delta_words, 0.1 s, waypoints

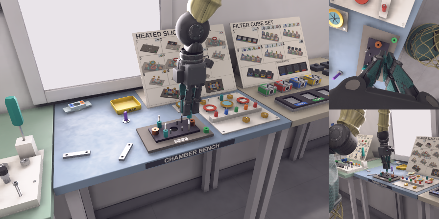R 68 344 633, 0 100 0, 37 1 -93, 7. Base. Camera 440, -1 48 88, 100 2 0

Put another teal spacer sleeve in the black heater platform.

R down 5 tipaway 0 close 7 B500500500
